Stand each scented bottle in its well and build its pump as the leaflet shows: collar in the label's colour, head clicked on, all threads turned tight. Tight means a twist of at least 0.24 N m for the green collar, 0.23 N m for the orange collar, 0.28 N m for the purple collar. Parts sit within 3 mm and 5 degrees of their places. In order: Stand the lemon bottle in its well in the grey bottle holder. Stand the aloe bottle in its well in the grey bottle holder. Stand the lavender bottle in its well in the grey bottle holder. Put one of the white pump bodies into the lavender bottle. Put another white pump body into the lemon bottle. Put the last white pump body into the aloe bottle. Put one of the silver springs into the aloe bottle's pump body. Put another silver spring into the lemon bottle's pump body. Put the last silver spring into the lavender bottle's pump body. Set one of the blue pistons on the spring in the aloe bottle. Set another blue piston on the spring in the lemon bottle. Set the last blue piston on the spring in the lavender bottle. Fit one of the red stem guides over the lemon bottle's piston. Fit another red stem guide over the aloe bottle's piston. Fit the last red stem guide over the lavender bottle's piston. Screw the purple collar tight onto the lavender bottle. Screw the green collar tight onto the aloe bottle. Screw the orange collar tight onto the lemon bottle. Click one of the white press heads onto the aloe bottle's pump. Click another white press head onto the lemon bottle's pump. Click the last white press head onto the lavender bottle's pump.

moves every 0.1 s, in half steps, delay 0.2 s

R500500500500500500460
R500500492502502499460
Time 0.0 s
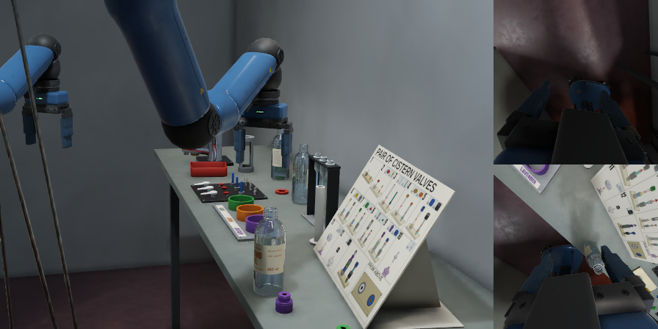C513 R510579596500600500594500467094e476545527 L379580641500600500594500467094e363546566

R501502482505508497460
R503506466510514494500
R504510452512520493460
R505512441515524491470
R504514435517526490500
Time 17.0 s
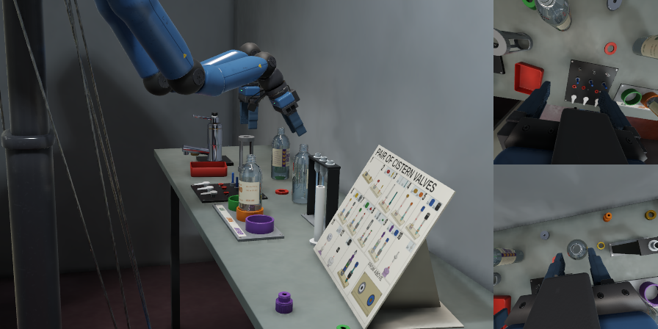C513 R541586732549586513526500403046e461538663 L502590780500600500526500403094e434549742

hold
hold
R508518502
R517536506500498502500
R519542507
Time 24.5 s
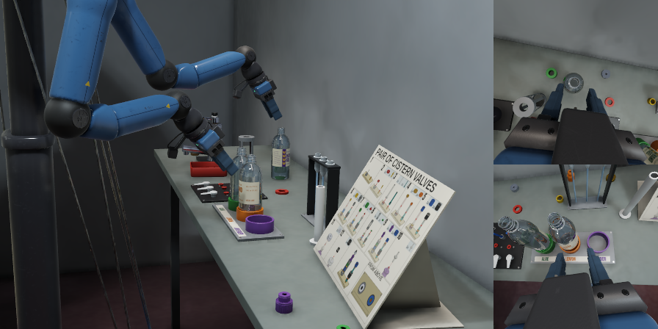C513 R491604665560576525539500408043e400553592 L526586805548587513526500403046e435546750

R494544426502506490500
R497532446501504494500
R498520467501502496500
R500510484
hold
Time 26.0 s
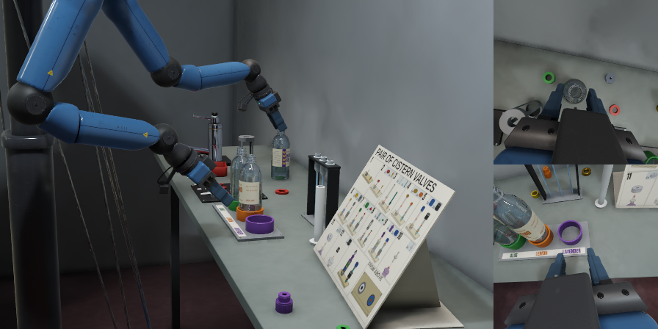C513 R489615647566571525535500406043e385547594 L532598807549586513526500403046e438543752

hold
L500498500500500500473
hold
hold
L500500500
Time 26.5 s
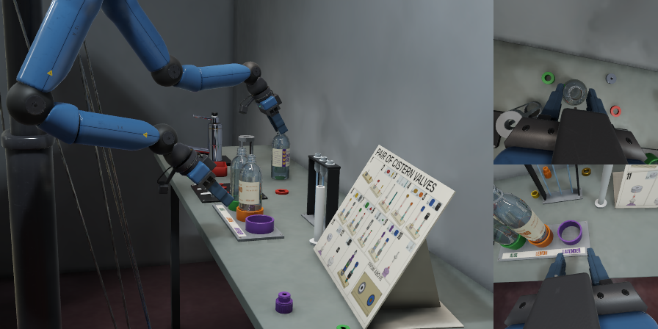C513 R489615647566571525535500406043e385547594 L532598807549586513526500403043e439543752

hold
hold
L500496500
L500482500500500500492
L500462498500502500500
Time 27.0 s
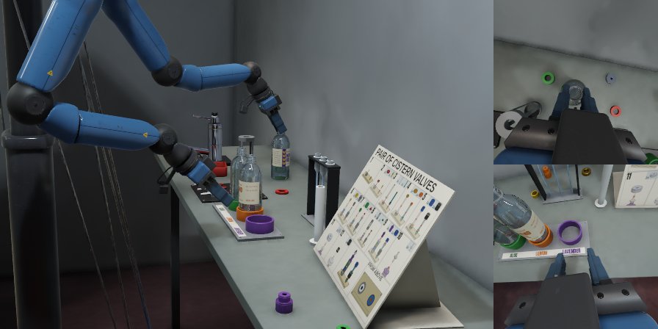C513 R489615647566571525535500406043e385547594 L532598807549586513526500403025e439543752

L501436490500506502500
L501416482500508500500
L504408470500510500500
L505412456500510500500
L509420438500512500500
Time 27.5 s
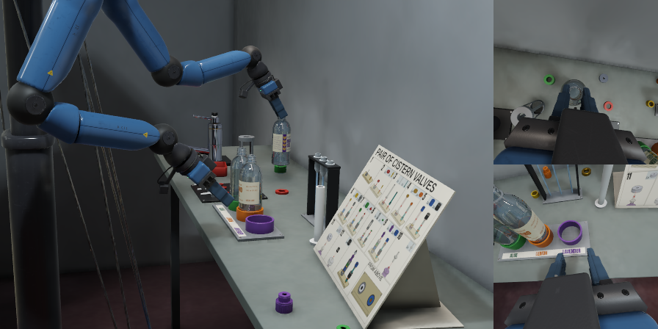C513 R489615647566571525535500406043e385547594 L532580803549586510521500402024e439543752

L511432424500514500500
L514446413500514500500
L514460404500514500500
L514470398498514500500
L514478396498514500500
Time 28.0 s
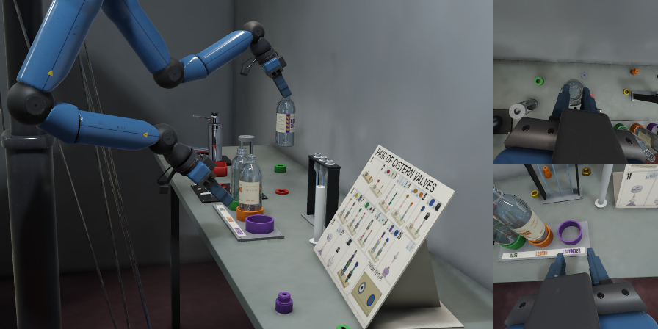C513 R489615647566571525535500406043e385547594 L535563782550586505509501400024e441544745

L512482396500512500500
L510484397500510500500
L506484396500510500500
L504484396498512501500
L498484396498512501500
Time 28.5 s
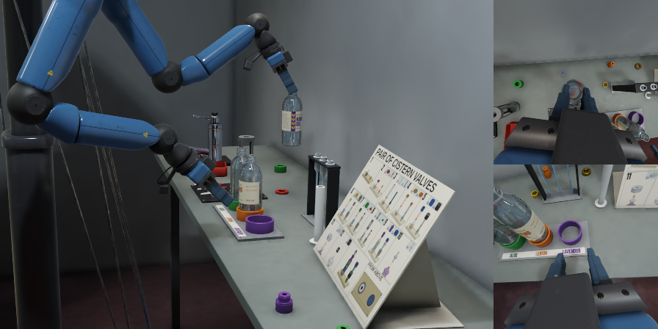C513 R489615647566571525535500406043e385547594 L538558753551586499498500400024e441546734

L493482397500510500500
L489482396500510500500
L487482398500512500500
L482484399500512500500
L476484399498512500500
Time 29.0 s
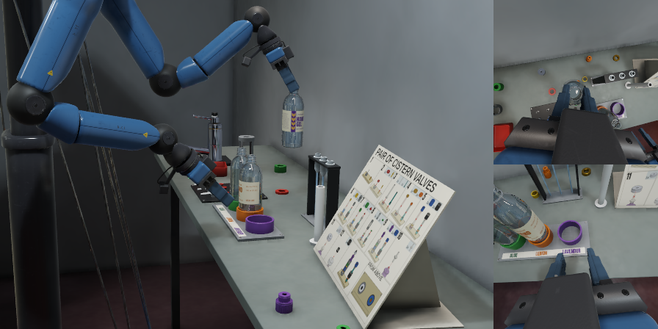C513 R489615647566571525535500406043e385547594 L535553725550587494487500401024e441548724

L472484400498510500500
L469484401500510500500
L467486403500512500500
L463488402500512500500
L461494401500512500500
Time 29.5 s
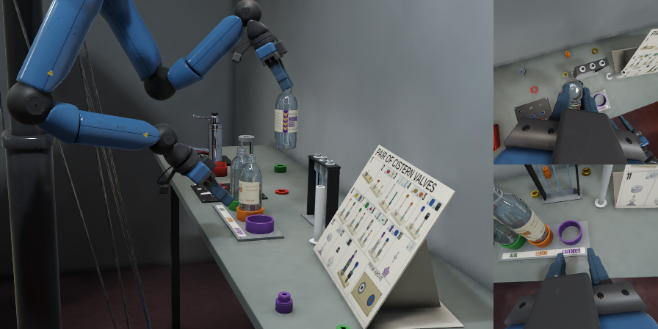C513 R489615647566571525535500406043e385547594 L527549697549586489477500403024e438549714

L460504405500514502500
L462520408498516501500
L464536414498516500500
L467556426500516500500
L473570435500514500500
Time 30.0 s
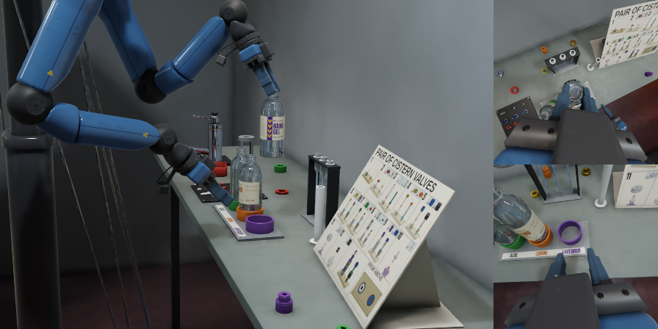C513 R489615647566571525535500406043e385547594 L517552671547586482465500406024e431551706

L481584452498514500500
L486592467498512500500
L490592481500510500500
L496582491500510500500
L499560496
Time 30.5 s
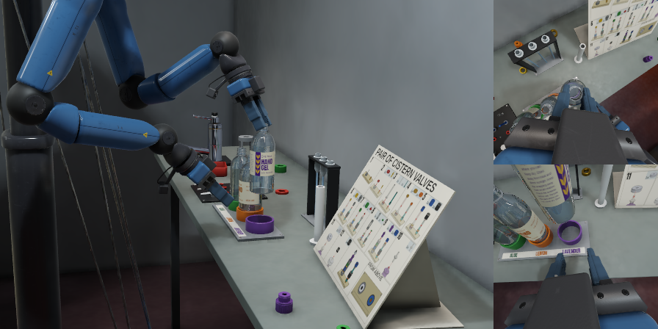C513 R489615647566571525535500406043e385547594 L512575659544587477454500411024e421555708

L498538500500504500500
L498518500
hold
hold
hold
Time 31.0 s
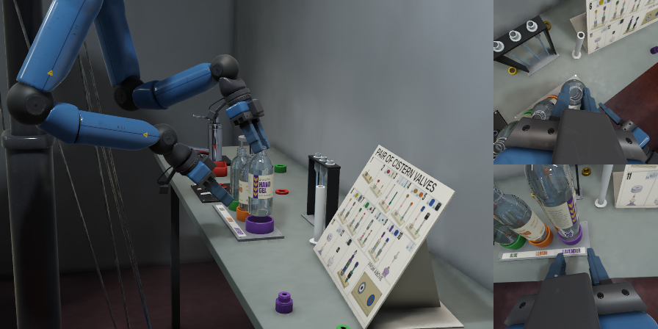C513 R489615647566571525535500406043e385547594 L511585658543587475450500413024e418556709

L501508502
L501518502
L500522502
L500522500
L500528500
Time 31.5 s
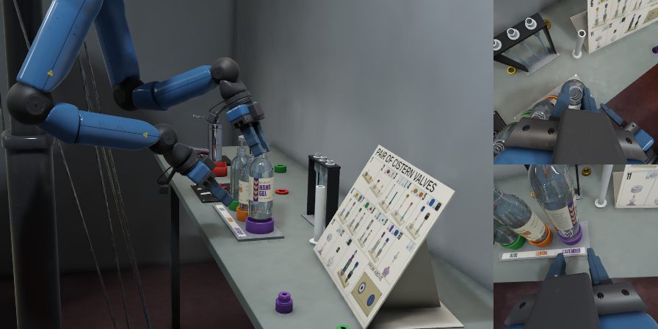C513 R489615647566571525535500406043e385547594 L512588659543587475450500413024e417556710

L500532500
L498530501
L498524501
L500512500
hold
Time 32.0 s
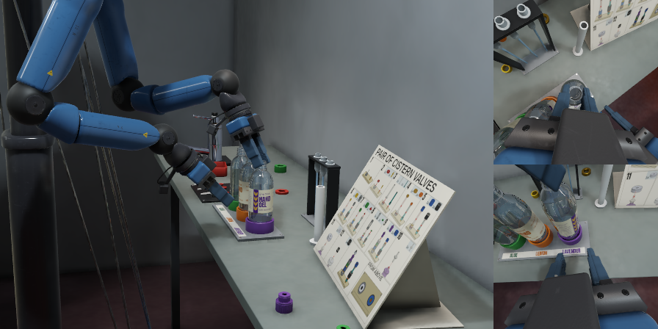C513 R489615647566571525535500406043e385547594 L511596659543587475450500413024e416557711

hold
L500502500500500500520
hold
hold
hold
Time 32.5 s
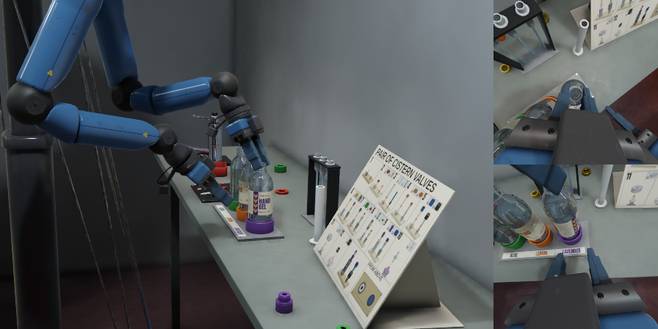C513 R489615647566571525535500406043e385547594 L511596659544586475450500413030e416557711

hold
hold
L500492500
L500480500
L501468502
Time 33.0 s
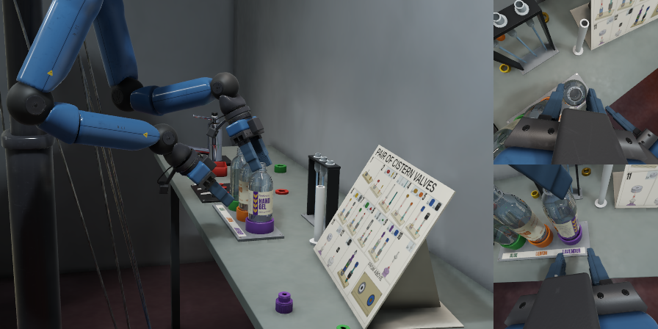C513 R489615647566571525535500406043e385547594 L512596659544586475450500413044e416557711

L503462505
L513464507500496500492
L531474510500490500500
L554482514500482500500
L574490517500474502500
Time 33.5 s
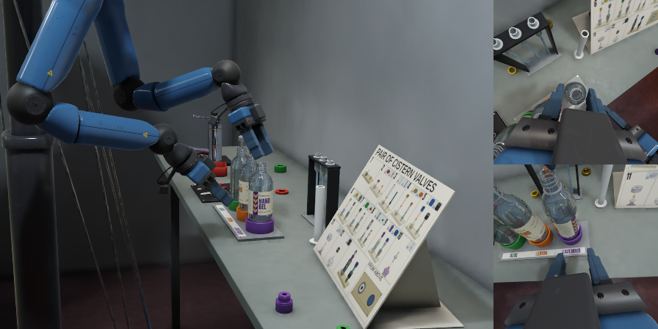C513 R489615647566571525535500406043e385547594 L515587660545586477453500412042e420555709

L588494518500470500500
L595496518500470500500
L594496520500472500500
L594494520500472500500
L588494518500472500500
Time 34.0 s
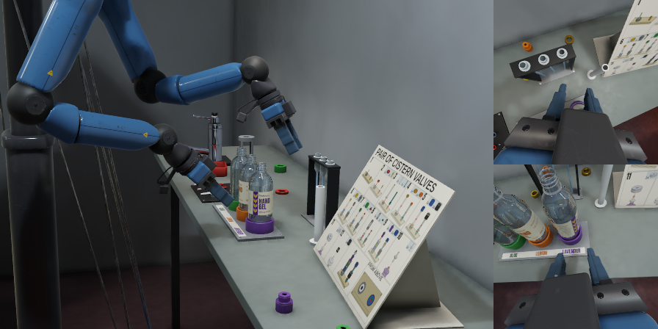C513 R489615647566571525535500406043e385547594 L539586665549587489478500402036e438547703

L580494516500474498500
L565496512500480498500
L543498509500486500500
L523498506500492500500
L508498502
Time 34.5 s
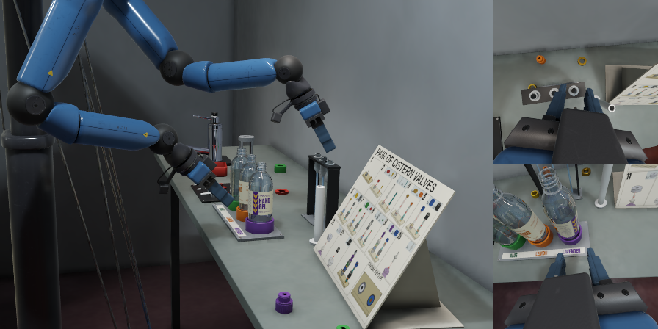C513 R489615647566571525535500406043e385547594 L558585669550587499499500400036e454534698

hold
hold
hold
hold
L499518498
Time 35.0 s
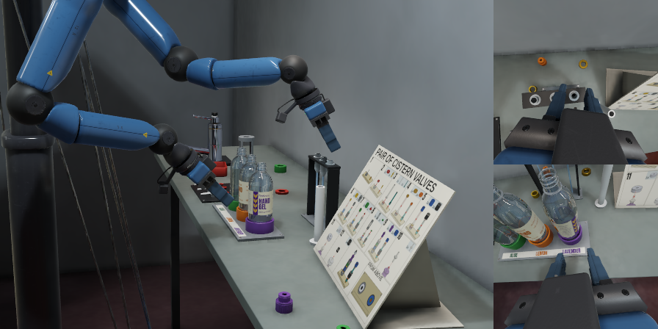C513 R489615647566571525535500406043e385547594 L559585669550587500500500400036e455533698

L497536497
L497538497
L500530500500500498500
L500518500
hold
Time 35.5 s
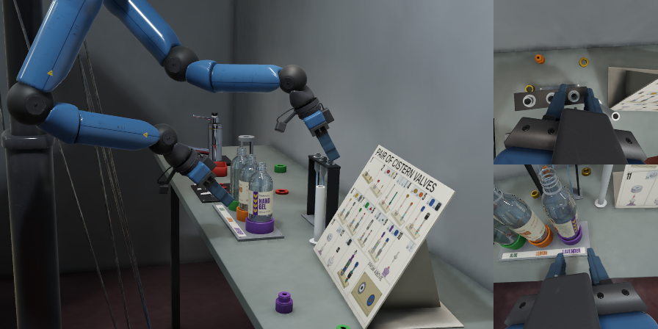C513 R489615647566571525535500406043e385547594 L559592669550586500500500400036e455533698

hold
L500498500500500500474
hold
hold
hold
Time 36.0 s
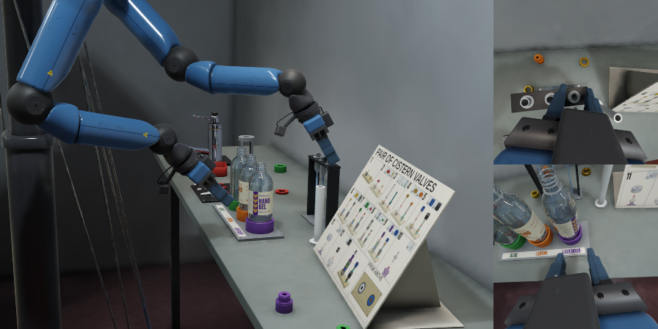C513 R489615647566571525535500406043e385547594 L559593669551586500500500400036e455533698

hold
hold
hold
hold
hold
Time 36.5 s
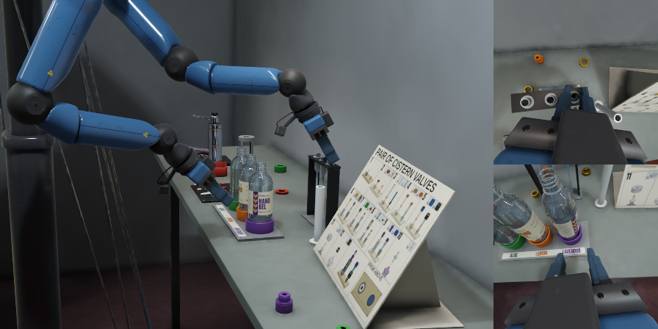C513 R489615647566571525535500406043e385547594 L559593669551586500500500400016e455533698

hold
L500496500500500500494
L500482500
L498462500
L498436500
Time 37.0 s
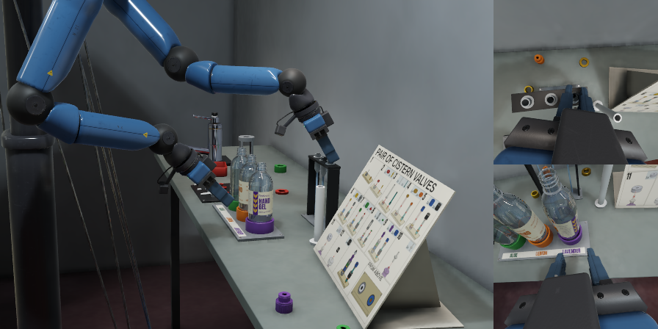C513 R489615647566571525535500406043e385547594 L559591669551586500500500400015e455533698

L500414500
L500402500
L500396500
L500396500
L500400500
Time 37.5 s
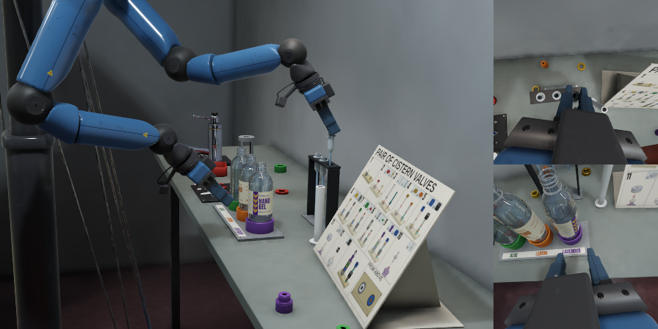C513 R489615647566571525535500406043e385547594 L559568669551586500500500400015e456533697

L496414501500502502500
L492428500500504500500
L478436498500508500500
L462438495500514500500
L440442491502522500500
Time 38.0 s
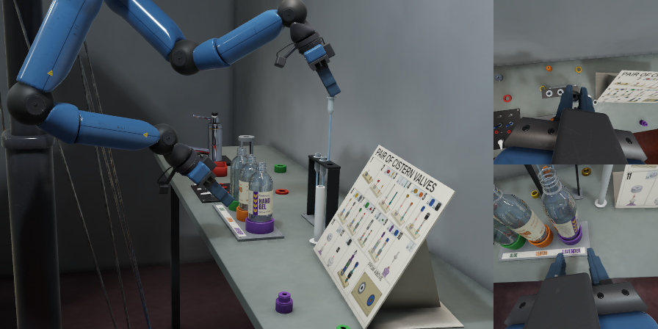C513 R489615647566571525535500406043e385547594 L556545668550586498497500400015e459529696

L423448487502526500500
L410468481500530500500
L405488476500532502500
L406514474500532502500
L408534472500530502500
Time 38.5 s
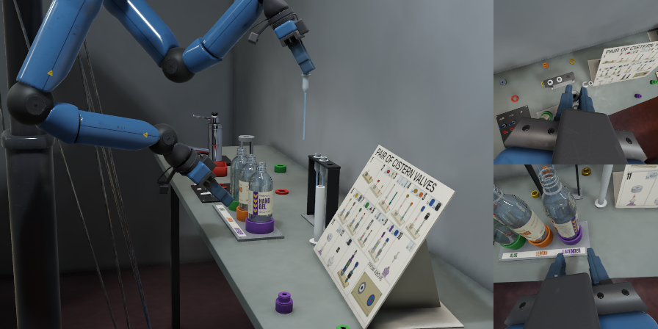C513 R489615647566571525535500406043e385547594 L535534664549586486472500404015e452536697

L416546474502526500500
L427546477502520500500
L449538483500514502500
L469524490500510502500
L485512494
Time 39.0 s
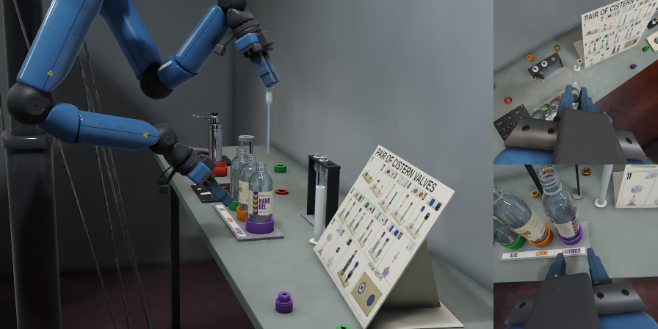C513 R489615647566571525535500406043e385547594 L515544658544586476452500412015e436547700

hold
hold
hold
hold
L500508502498500500500
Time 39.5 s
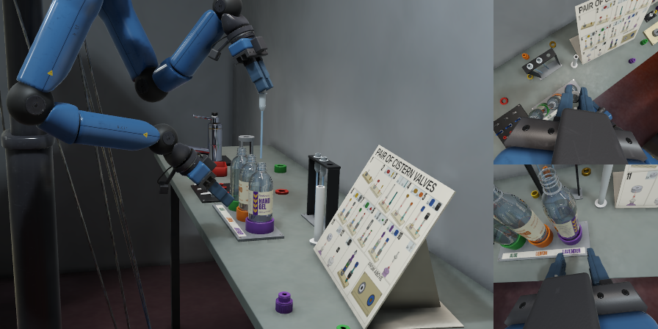C513 R489615647566571525535500406043e385547594 L513546658543587475450500413015e435548700

L500518502
L500532502
L500544502
L500558500
L500570500
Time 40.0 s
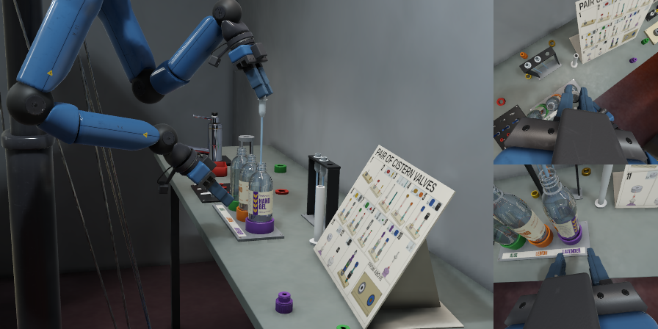C513 R489615647566571525535500406043e385547594 L513553658543586475450500413015e431550703

L500582500
L500588500
L500584500
L500576500
L500564500
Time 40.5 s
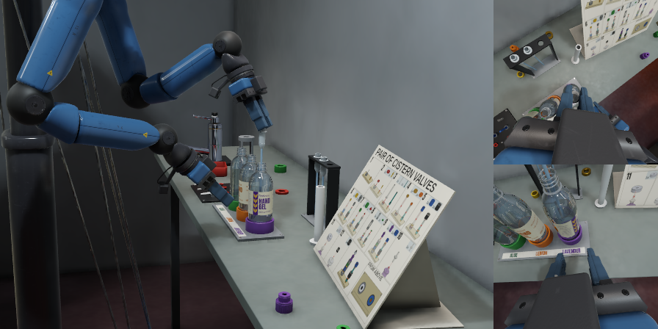C513 R489615647566571525535500406043e385547594 L513575658543586475450500413015e422554707

L500556500
L500544500
L498536500
L498524500
L500512500
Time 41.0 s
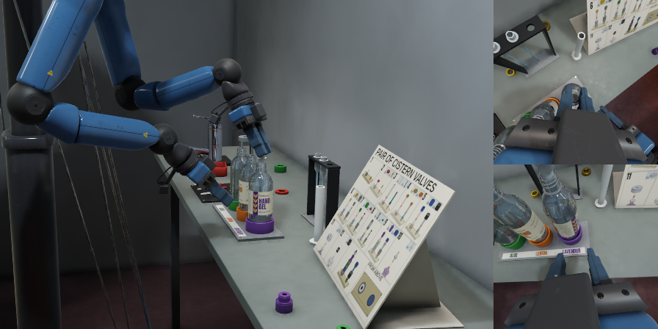C513 R489615647566571525535500406043e385547594 L513589658543586475450500413015e418556709

L500504500
hold
hold
L500502500498500500517
hold
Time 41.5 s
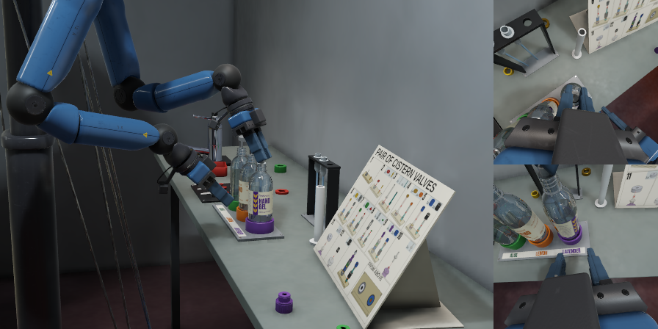C513 R489615647566571525535500406043e385547594 L513591658544586475450500413015e418556710

L500502500500500500500
hold
hold
hold
L500496502
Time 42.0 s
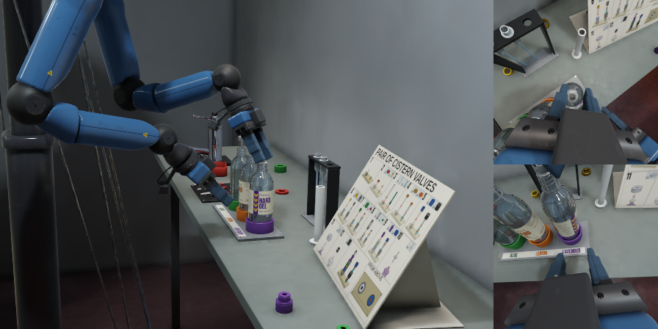C513 R489615647566571525535500406043e385547594 L513591658544586474450499413032e418556710

L500484502
L494472507500496498500
L485460517500492498500
L476454531499488496500
L467458547498482493500
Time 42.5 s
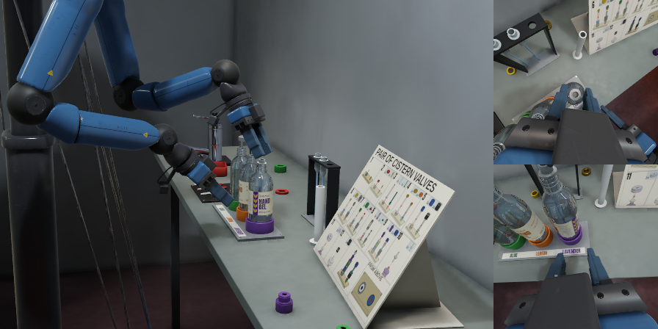C513 R489615647566571525535500406043e385547594 L511586660545586476453500412032e417556710

L465472563498478491500
L466488576498474491500
L468502587500474492500
L468510595501474490500
L467514597499476489500
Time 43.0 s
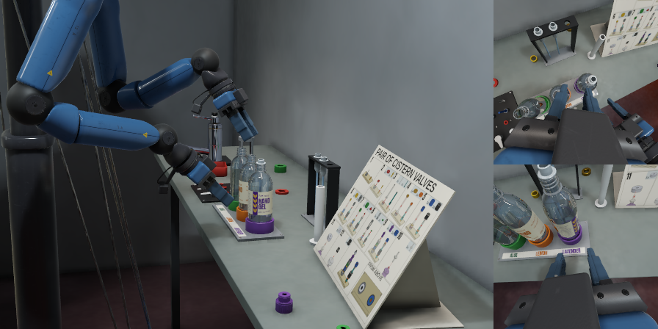C513 R489615647566571525535500406043e385547594 L502580678556582485472501404032e402559719

L467516597498476491500
L467516599500474492500
L467514599500474492500
L467514599500476492500
L467516597500476492500
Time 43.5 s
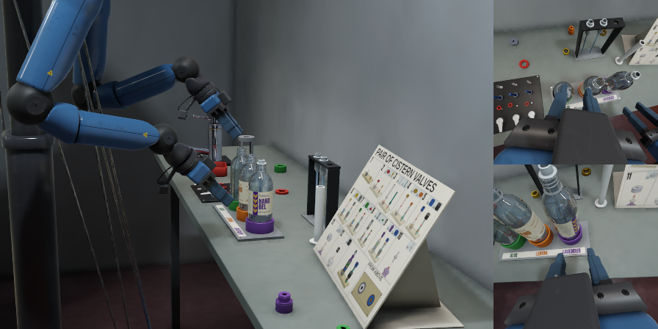C513 R489615647566571525535500406043e385547594 L493584705565576498496501400032e380558725

L468516595500476492500
L470512587500478492500
L476510570500482494500
L484508546499488496500
L492504525500492498500
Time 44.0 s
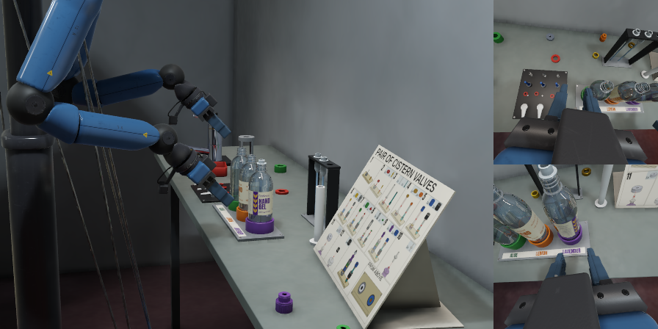C513 R489615647566571525535500406043e385547594 L485587730569571511516500401032e365554720

L498502510
hold
hold
hold
B499498500
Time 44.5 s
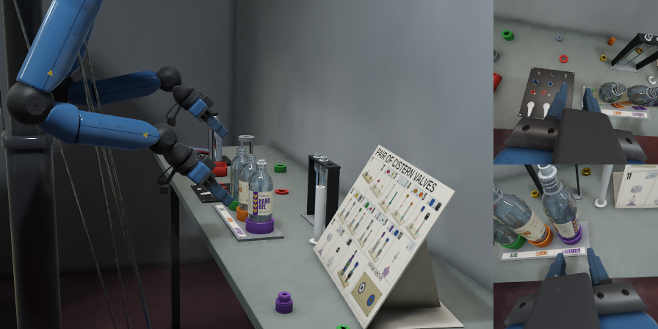C513 R489615647566571525535500406043e385547594 L484588733569571514520500402032e364554719

B495491500
L500498500 B490482500
B486474500
B483468500
B482465500
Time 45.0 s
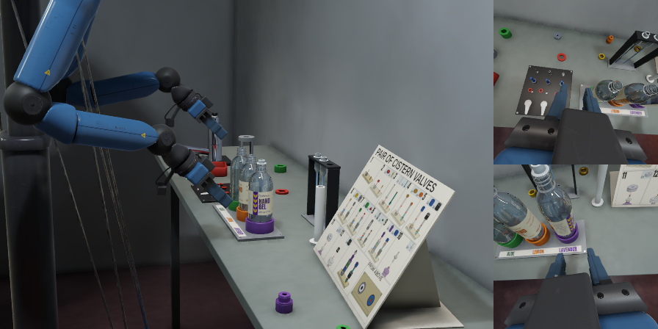C513 R488615641566571524535499406043e383547587 L482588727569571513520499402032e362554711

B482465500
B483468500
B486474500
B490482500
L500502506 B495491500
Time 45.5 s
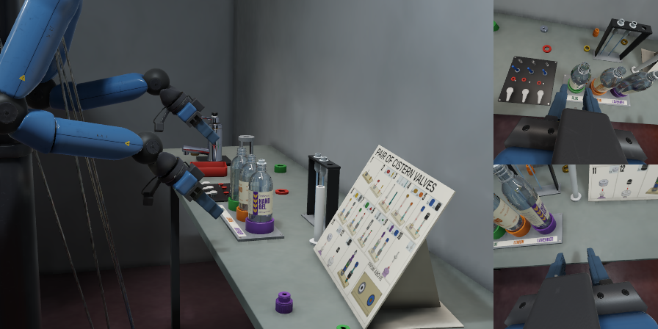C513 R483615619566571525535500406043e379547567 L478588705569571514520500402032e358554691

hold
hold
R518496511500500502492 B500500500
R535490515500498502500
R557482521497496503500
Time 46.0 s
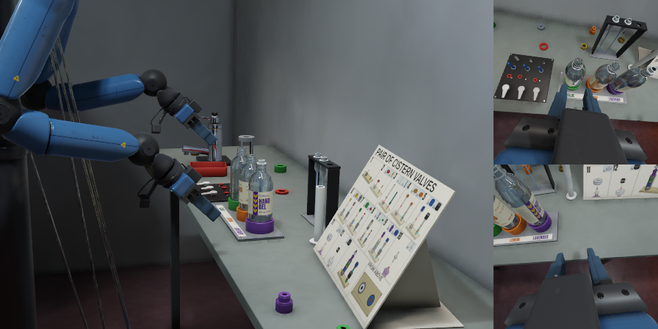C513 R484615618566571525535500406043e379548565 L477588703569571513520499402032e357554689

R572476526497496505500
R581472537499496506500
R585472546496496507500
R584472550496496507500
R582470552496496507500
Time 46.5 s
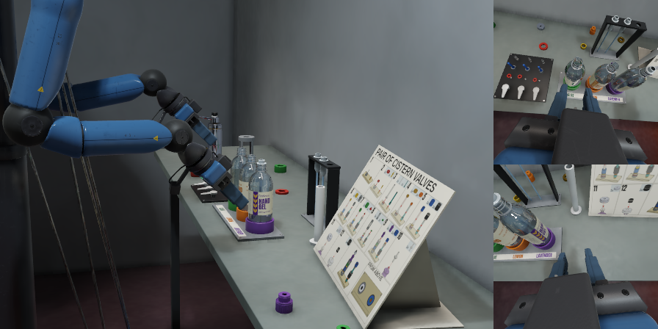C513 R503608626562575525538499408035e396556576 L477588702569571514520500402032e357554689

R579472553496496507500
R576470557499494506500
R573470560499494506500
R573470564496496507500
R569470569496496507500
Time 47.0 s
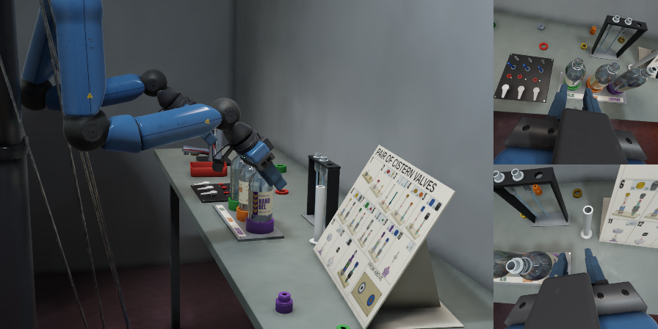C513 R525600642556579526543499410035e422559589 L477588703569571514520500402032e357554689

R566470573496496507500
R562470573496496507500
R559470575497494505500
R555470576499494506500
R550470579498496508500
